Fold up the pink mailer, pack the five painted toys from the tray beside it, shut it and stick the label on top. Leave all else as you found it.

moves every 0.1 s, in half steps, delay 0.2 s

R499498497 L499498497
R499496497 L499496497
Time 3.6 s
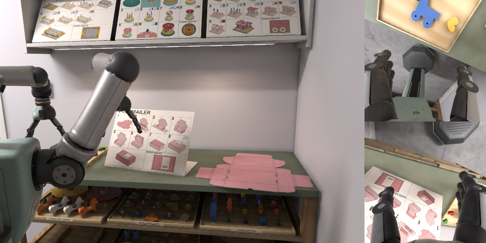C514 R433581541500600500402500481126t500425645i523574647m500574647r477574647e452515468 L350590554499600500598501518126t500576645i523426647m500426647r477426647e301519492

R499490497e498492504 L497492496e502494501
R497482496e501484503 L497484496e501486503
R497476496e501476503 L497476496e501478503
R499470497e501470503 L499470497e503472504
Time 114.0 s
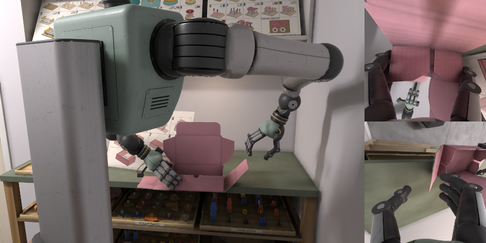C514 R571603520459589520409458502057t500462645i523537646m500537647r477537646e585515436 L489626530577564501498500600126t500584641i523433647m500431647r477430646e376532548

hold
R499498497
hold
R502502501500498500500 L501498498500498500500
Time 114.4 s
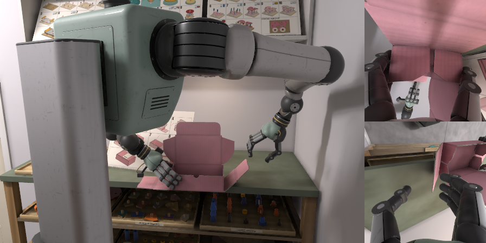C514 R571603521459589521410457503057t500462645i523537646m500537647r477537646e586515435 L489626530577564501498500600126t500584641i523433647m500431647r477430646e376532548

R506508506501496503500 L499498497500496500500
R510512510501494503500 L499498497500496500500
R510512510 L499498497500494500500
R510512510500496500500 L499498497501494498500
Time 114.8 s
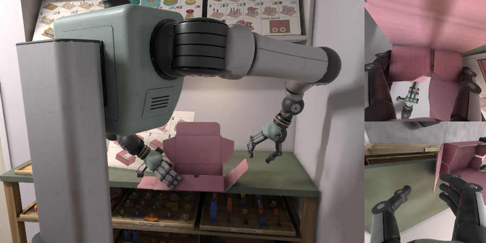C514 R572605522457588520410456501057t500462645i523537646m500537647r477537646e584515439 L489626530577564503496500600126t500584641i523433647m500431647r477430646e376532547

R510512510501494503500 L499498497501494498500
R510512510501494503500 L499498497500496500500
R510512510501496503500 L499498497500496500500
R508510507500496500500 L499498497500496500500
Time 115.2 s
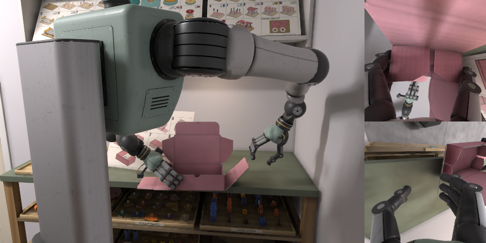C514 R575608525455587518411454497057t500462645i523537646m500537647r477537646e579516446 L489626530577564506492500600126t500584641i523433647m500431647r477430646e376533547

hold
hold
hold
hold
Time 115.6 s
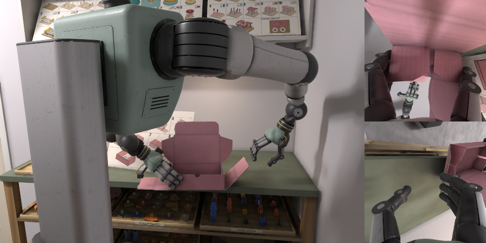C514 R576609526454587517411455495057t500462645i523537646m500537647r477537646e577517450 L489626530576564507490500600126t500584641i523433647m500431647r477430646e376534547

hold
R498498496
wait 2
R488530497501500503500
R473560498501498505500
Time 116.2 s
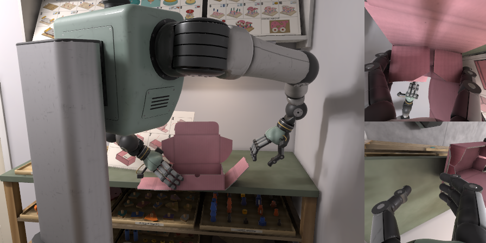C514 R576609526455587517411455496057t500462645i523537646m500537647r477537646e577517450 L489626530576564507490500600126t500584641i523433647m500430647r477430646e376534547

R453554501502496517500
R438532503501494531500e450542543
R435516504502494540500e438546552
R436508502504494546500e438552543
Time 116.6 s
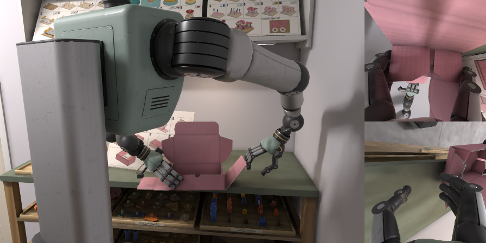C514 R566620527443580516418443493057t500462645i523537646m500537647r477537646e570526456 L489626530576564507490500600126t500584641i523433647m500430647r477430646e376534547

R428502497504492541500e457544522
R419502488501494531500
R420500486501498519500
R426494485
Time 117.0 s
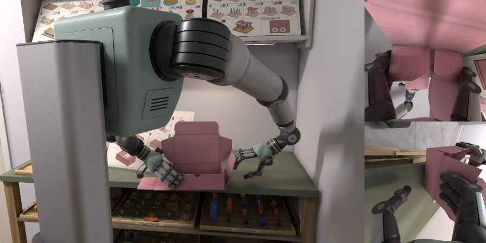C514 R548621527420559513440421489057t500462645i523537646m500537647r477537646e562534461 L489626530576564507490500600126t500584641i523433647m500430647r477430646e375534547

R437486489
R443482495501498498500
R462488499i500509503m500503501
Ri500508502
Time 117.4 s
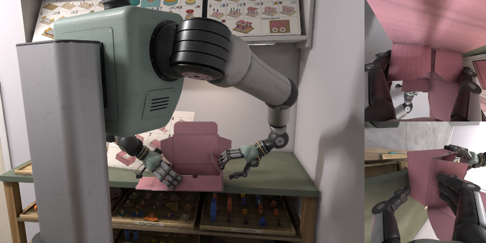C514 R536618526419558513441420488057t500462645i523534645m500536647r477537646e568534455 L488626530576564507491500600126t500584641i523433647m500430647r477429646e375534547

Ri500506502 Lt500488505i500507502
hold
Rt500502500i500499500m500498499r500498500 L504496498t500491504i500505501m500503501r500506501
Rt500505500i500494499m500494499r500495500 L504496498t500498502i500502501m500501501r500502501
Rt500509500i500490499m500491500r500492500 L505496499t500501500i500499500m500500501r500499500
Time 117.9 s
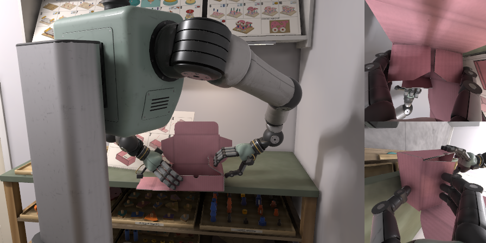C514 R536618526419558513441420488056t500462645i523540647m500536647r477536646e568534454 L489626530576564507491500600126t500584640i523433647m500430646r477429645e375534547

Rt500511500i500488500m500489500r500489500 L505498499500498500500m500499500
Rt500504500i500488500m500494500r500490500 Lt500499500i500499500r500499500
Rt500498500i500488500m500495500r500495500 L502498497t500500499i500499500m500499500r500499500
R498500496501500498500t500502499i500499499m500499500r500501500 Lt500502498i500497500m500498500r500497500
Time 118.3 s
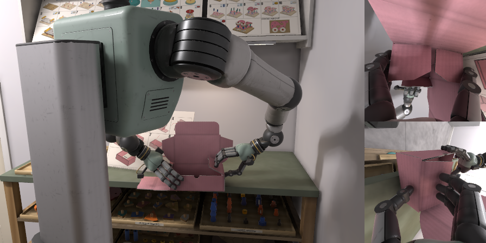C514 R536618526420558513441420488041t500469645i523533647m500527647r477526646e568534454 L489626530576564508490500599126t500587639i523432647m500428646r477428645e376534547

R502502497500502493500t500507499i500498499m500498500r500500499 Lt500503497i500492498m500492497r500493498
R504504498500502488500t500508499 Lt500501499i500490497m500492497r500493498
R503504499499504478500r500498500 Lt500497501m500493497
R498502499498506467500t500505499i500496499m500496499r500498500 Lt500495502m500496498r500498499
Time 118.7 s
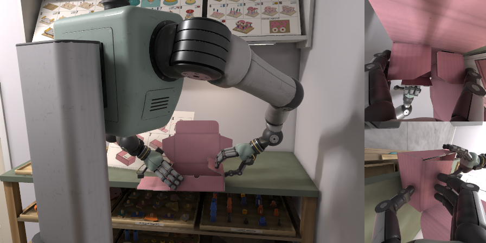C514 R536619526422562513437423489036t500472644i523532647m500526647r477525646e570534452 L489626530577564508490500599126t500590636i523425645m500420644r477422644e376534547

R494498499499508458500t500505499i500495499m500495499r500497500 Lt500494503
R489498498500508452500t500502499m500496499r500498500 Lt500497502i500501500m500503501r500502501
R487500499499508449500t500501500i500497500 L499498497t500489506i500506502m500512505r500507503
R487504499499510449500 Lt500478510i500513505m500518507r500514505
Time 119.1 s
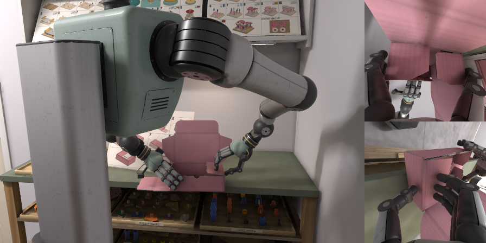C514 R536619526444581516417445493029t500477644i523529646m500524646r477523646e576533445 L489626530576564508490500599126t500587637i523421644m500417642r477420643e376534547

R491504499498506467500 Lt500468512i500516506m500520507r500517506
R497504498498502487500 Lt500473509i500512504m500513505r500513504
Lt500478508i500508503m500511505r500513505
Lt500486506i500504502m500506503r500509504
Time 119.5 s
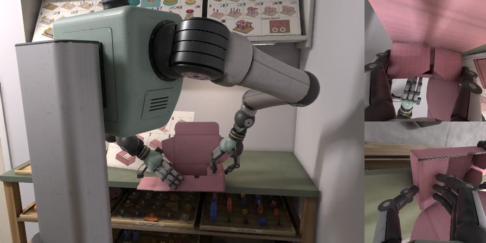C514 R534619527466593517406466498029t500476644i523529646m500523646r477522646e576530446 L489626530576564509489500599126t500580641i523431648m500427646r477427646e376534547

R501498498 L501498498500500500500t500490505i500502501m500505503r500507503
hold
R499500497
L501500498
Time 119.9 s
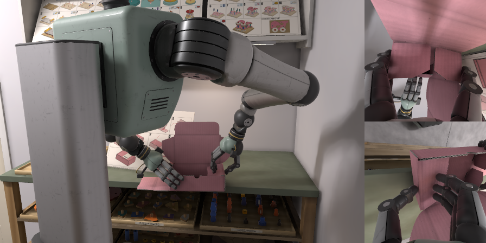C514 R535619527466593517406466498029t500476644i523529646m500523646r477522646e576530446 L489625530576564509489500599126t500582641i523431648m500425646r477427647e375534547

hold
R499504497500500496500 Lt500493503i500499500m500505502r500505502
R497512498500504479500 L504502498500502500500t500495502i500498500m500504502r500504502
R491520499498506464500 L505502499500504500500t500497501i500498499m500503501r500503501
R492528502495506460500 Li500497499m500502501
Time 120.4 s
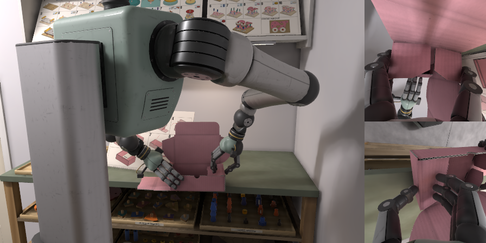C514 R535620527469594517405469498029t500476644i523529646m500523646r477522646e576530447 L489625530576564508489500599126t500583641i523431648m500425646r477427647e376534547

R494534503492504465500t500503499i500498500m500497500r500498500 L503502499t500497502r500502501
R496540502489502475500 Lm500501500r500501500
R497542501488502484500t500504499i500498500 Lt500497501i500498499r500501500
R498528499491502492500t500505499i500498500 Lr500500499
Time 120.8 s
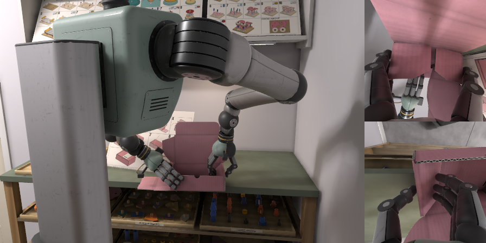C514 R534627528497599513400496503029t500476644i523527646m500522646r477521646e568530457 L489626530577564507490500600126t500585640i523428647m500424646r477427647e376534547

R499508497497500498500t500506499i500498500m500497500r500498500 Lt500497501
R499500497t500507499i500498500
Rt500508498i500497499m500496499r500497499 Lr500500501
Rt500508498i500497499m500495499r500496499 Lt500497502
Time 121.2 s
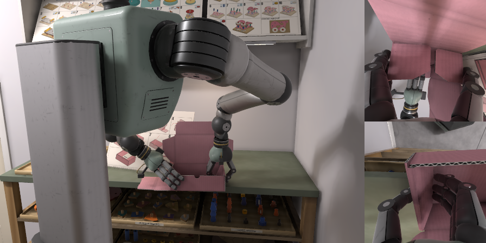C514 R534630528500600509400500503027t500477644i523525646m500521646r477520646e564531460 L489626531577564507490500600126t500585639i523426647m500424645r477426646e376534547

R499498497501500503500t500509498i500497500m500495499r500495499
R501498498501500505500t500510497i500497500m500495499 Lt500497502
R501498498500500507500t500511497i500497500m500495499r500496499 Lr500501500
R501496498499498509500t500511496i500496499m500494499r500496499
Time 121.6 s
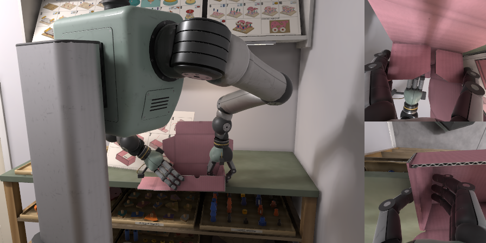C514 R534630528499600509400499503022t500479644i523522645m500519646r477518645e565531459 L489626531577564507491500600126t500586639i523426647m500424645r477425647e376534547

R501496498501498510500t500511496i500496499m500494499r500495499
R501496498501500510500t500512496i500496499m500494499r500494499
R501496498502500508500t500512496m500494498
R501494498502498508500t500512496i500497500m500494498r500495499
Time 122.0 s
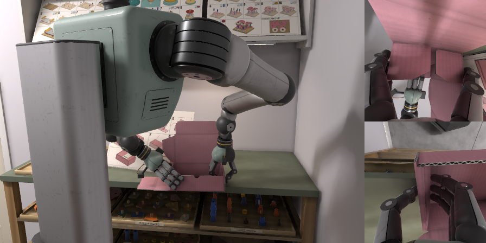C514 R535630528493599509400492503014t500484643i523517645m500515645r477514645e566532458 L489626531577564507490500600126t500586639i523426647m500424645r477426646e376534547

R501494498499498509500t500512496i500496499m500493498r500494498
R502496501499500509500t500512495i500496499m500493498r500494498
R500496500501500510500t500512495i500496499m500493498r500494498
R501496498502498508500t500512495i500496499m500493498r500494498
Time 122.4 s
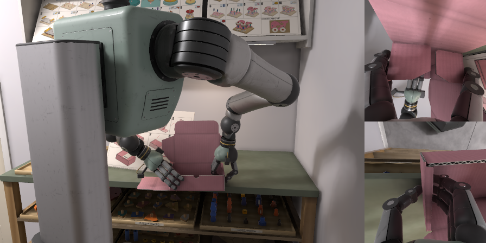C514 R536630528488599509401488502005t500488642i523514644m500511644r477510644e568532456 L489626530577564507490500600126t500586639i523426647m500424645r477426646e376534547

R501496498501500505500t500513495m500492498r500493498
Rt500514494i500495499m500491497r500492497
Rr500491497
Rt500516493i500494498m500490496
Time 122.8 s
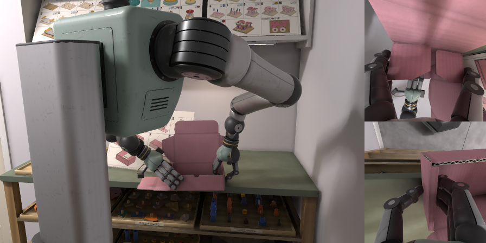C514 R537630528483598509401483502004t500489642i523513644m500511645r477510645e569532455 L489626531577564507490500600126t500586639i523426647m500424645r477426646e376534547

Ri500493498m500489496r500490497
Rt500517492r500489496
Rt500519491i500492497m500488495
R498502499t500520490i500491497m500487495r500488495
R498506499501500498500
R497510498499500497500t500521489i500490496m500486494r500487494
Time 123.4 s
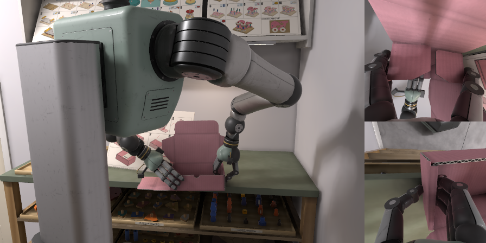C514 R537630528483598509401483502004t500489643i523512644m500510646r477510646e568532455 L489626531577564507490500600126t500586639i523426647m500424645r477426646e376534547

R498510496499500497500
R498514496499500497500t500522488m500485493r500487494
R499520497499500497500
R499520497t500523486m500486494
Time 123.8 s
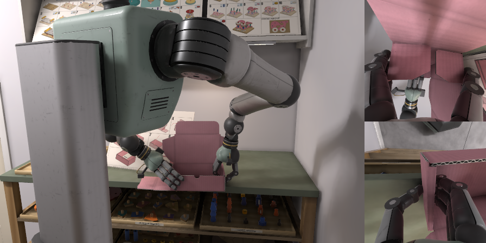C514 R537631528485598509401485502003t500489643i523511644m500510645r477509645e568533456 L489626530577564508490500600126t500586639i523426647m500424645r477426646e376534547

hold
hold
Rt500514493i500494498m500491497r500492497 Lt500497502m500501501
R498518496t500502500i500499500m500498500r500498500 Lt500499500m500501500
Rt500499501i500501500m500499500r500500501 Lt500499500m500501500
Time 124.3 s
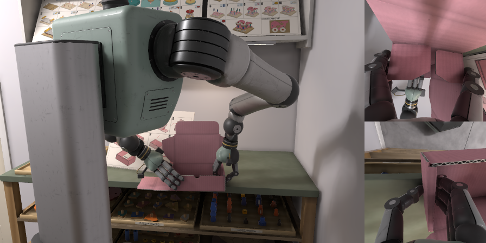C514 R537631528486599509401486502003t500490642i523512644m500511646r477510645e567533456 L489626530577564508490500600126t500587639i523426647m500424645r477426646e376534547

Rm500500499r500500499 Lt500499500
Rt500499500m500501500r500501500 Lt500495503m500498499
Ri500502500m500502500r500501499 Lt500489506i500503501m500501500r500504501
Rt500497500i500504501m500504501r500504500 Lt500482509i500508503m500506503r500509503
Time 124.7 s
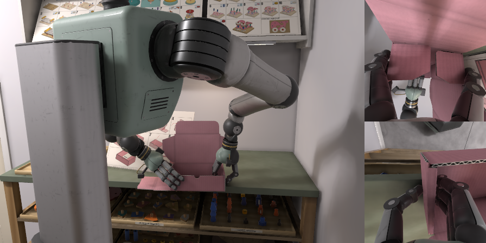C514 R536632528486599509401486502006t500488643i523512644m500511645r477511646e567533456 L489626530577564507490500600126t500587638i523426647m500423644r477426646e376534547

Rt500497500i500505502m500505501r500503500 Lt500475511i500512504m500512505r500513505
Rt500496500i500506502m500506501 Lt500480509i500509503m500508504r500511504
Ri500506502 Lt500486506i500505500r500509502
Ri500507503 Lt500490505i500502500m500502501r500507501
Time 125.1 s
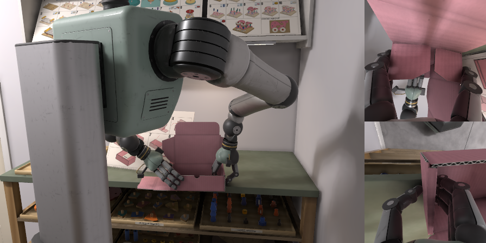C514 R536632528486599509401486502009t500486642i523513643m500513645r477514646e567533457 L489626531577564508490500599126t500582641i523432649m500427646r477428647e376534547

Rt500497501i500507503m500504502 L504500498499502502500t500492504i500500499m500501501r500505501
R500494496500500496500 Lt500493503i500499499m500500501r500504501
R499458497497502489500i500507504 Lt500494503i500499499m500499500r500503501
R499422502493506484500t500500501i500502501m500499500 Lt500495502i500499500m500501500
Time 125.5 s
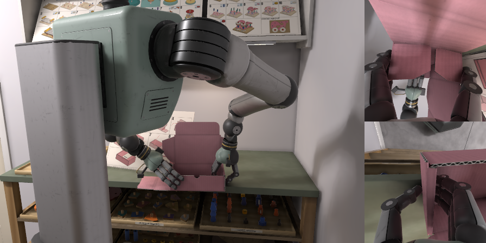C514 R536631528488599508401488502017t500483642i523519645m500517646r477515646e567533457 L490626530576564508490500600126t500583641i523431647m500423646r477428646e376534547

R499406502492506482500i500497499m500498499e491424536 L498500496t500496502i500499500r500503501
R498420499496506484500t500503500i500494498m500497499r500498499e491416536 Lr500502501
R499456497496504491500 Li500499500
Rt500504499
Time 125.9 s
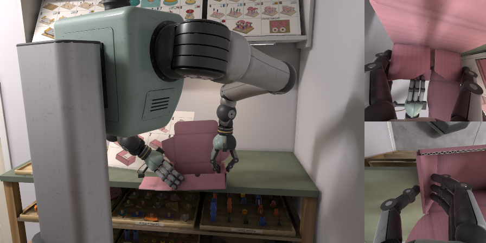C514 R536615529499600505400499507017t500482643i523518645m500517646r477515646e566519462 L489626530576564507491500600126t500583641i523430647m500424645r477428646e376534547

Rt500501500i500500501m500502500r500503500
Rt500499500
hold
Lt500497502r500503501
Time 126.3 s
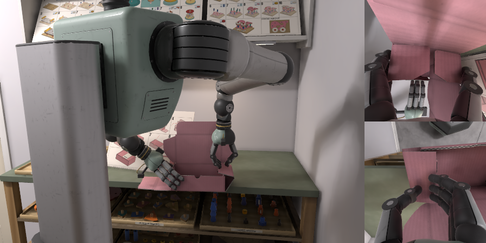C514 R537614529500600503400500507014t500484643i523515645m500516646r477516645e565517463 L490626530576565507491500600126t500583641i523429647m500424645r477427646e376534547

R498498499i500501500 Lm500500501
hold
hold
R501500498
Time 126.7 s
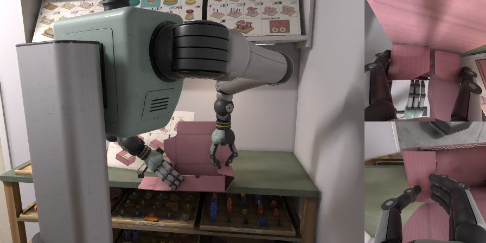C514 R536614529500600503400500507016t500483643i523516645m500517646r477517645e565517464 L489626530576564507491500600126t500584641i523429647m500422645r477427646e376534547

hold
Rt500497502i500502501m500501501r500502501
R502500497t500501502i500498501m500497501r500498501
R505500496r500497501e499494502
R505500496t500504500i500496500m500495500e499490502
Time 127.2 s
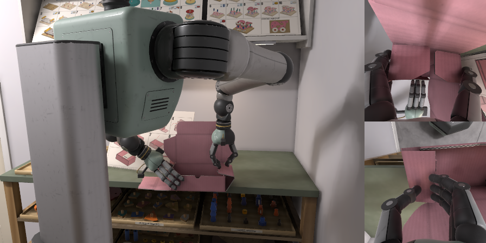C514 R536614529500600503400500507018t500482644i523516646m500518646r477518646e565517464 L489626530576564507491500600126t500584641i523429647m500422645r477427646e376534547

Rt500505500i500496500m500495500r500495500
Rt500505500i500496500m500495500r500495500
Rt500505500i500496500m500495500r500495500
R501506498t500505500i500496500m500495500r500495500
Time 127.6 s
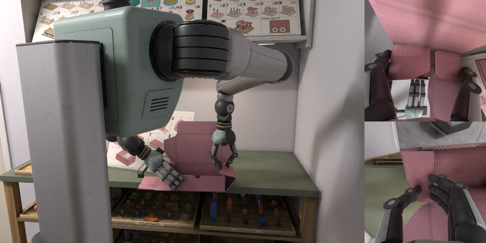C514 R537614529500600503400500507009t500486645i523512646m500512647r477514647e565516464 L489626530576564507491500600126t500584641i523429647m500422645r477427646e376534547

R501516498t500505500i500496501m500495500r500495500e495502501
R500520496t500505500i500496501m500495500r500495500e495504501
R502520497i500496501r500495500e495508501
R503530495t500504498i500501500m500498499r500498499
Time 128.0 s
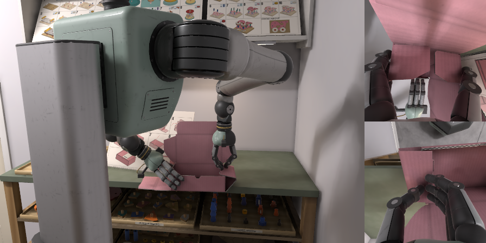C514 R537616529500600503400500507000t500491645i523507646m500506646r477508647e565516464 L489626530576564507491500600126t500584641i523429647m500422645r477427646e376534547

R505538496t500505498i500501501
R506540497t500513494i500498499m500495498r500496498 Lm500501500
R505538496t500523488i500492497m500488496r500491496
Rt500529482i500489495m500484494r500487494
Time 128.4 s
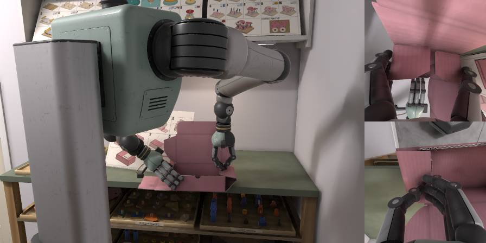C514 R537616529500600503400500507000t500491645i523503644m500505645r477504645e564516465 L489626530576564507491500600126t500584641i523429647m500423646r477428647e377534547

Rt500527483 Lm500501500
hold
Rr500498499
hold
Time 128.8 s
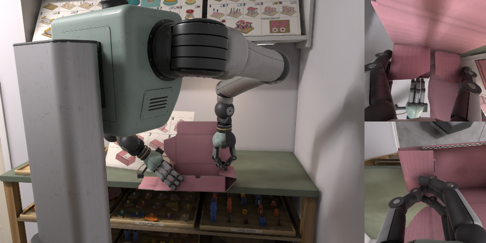C514 R537617529501600503400501507000t500496643i523493640m500507644r477492640e564517465 L489626530576564507491500600126t500584641i523429647m500425646r477428646e376534547

R497528494t500520488i500504502m500487497r500504502
R497516494t500499498i500520506m500504502r500520506
R500506493503498502500t500475502i500538507m500523503r500538507
R505496491505498503500t500468503i500539505m500530503r500540505
R514490487509500508500t500470502i500534503m500532503r500531502
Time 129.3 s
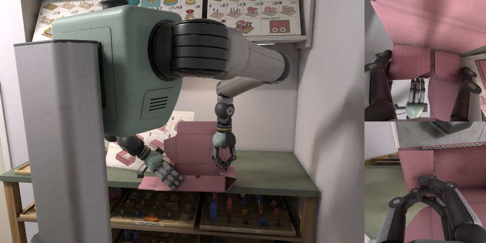C514 R537617529500600503400500507000t500494643i523502643m500507643r477502643e565516464 L489626530576564507491500600126t500584641i523429647m500424646r477427646e376534547

R522492482515500511500i500528502m500526501r500522501
R529496482518498513500i500521500m500511500r500509500
R531498486517498519500i500504500m500501500r500502500
R525502489512496528500i500496500m500496500r500498500
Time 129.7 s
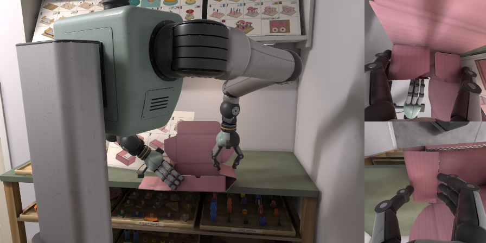C514 R541615527495599511400494506059t500464645i523539647m500540647r477538647e574517454 L489626530576564507491500600126t500584641i523429647m500424646r477427646e376534547

R517508494509494537500
R512510500506492545500i500496500
R511514502504492549500
R509510501502494536500m500499500
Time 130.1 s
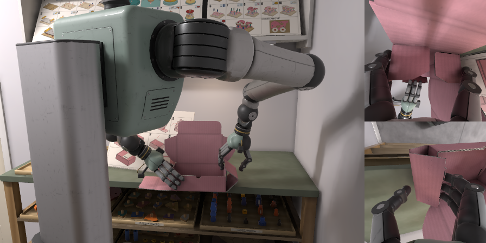C514 R546616526471594519404471501059t500461645i523539647m500538647r477538647e580522444 L490626530576564507491500600126t500584641i523429647m500424646r477427646e376534547

R504502498503498515500i500499500
hold
R498498496500500500500
hold
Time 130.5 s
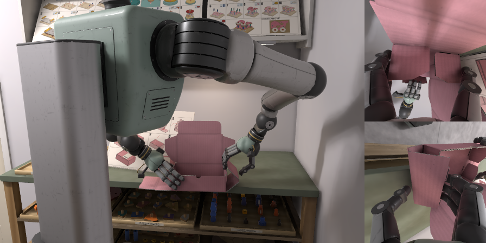C514 R547618526452586519413451498059t500461645i523538646m500537647r477537647e580525443 L490626530576565507491500600126t500584641i523429647m500424646r477427646e376534547

hold
R492474491498506483500t500498500i500502500m500502500r500502500
R482448487496510463500e515454495
R479436492495510453500e500440523
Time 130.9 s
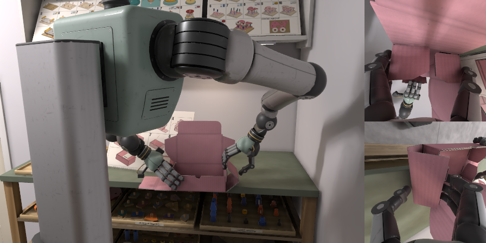C514 R546616526456588519411455499059t500461645i523538646m500537647r477538647e580523442 L490626530576565507491500600126t500584641i523429647m500424646r477426646e376534547

R474442501490510453500
R454460512490506462500 Lm500499500
R429486519492504474500 Lt500497502i500494498r500495499
R414506524494502483500 Lt500497501m500499499r500494498
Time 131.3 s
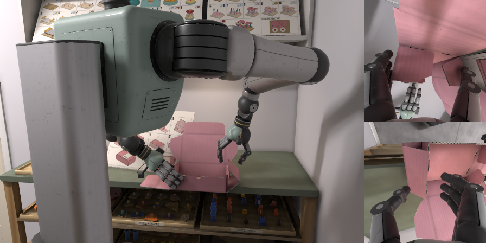C514 R542605526485598516402484507062t500460645i523539646m500539647r477539647e577512451 L489626530576564507491500600126t500581642i523429647m500424646r477428646e376534547

R413522523497502489500 Lr500495498
R433554519498500492500 Lt500499500
R463580516
R481590512501500498500 Lr500501501
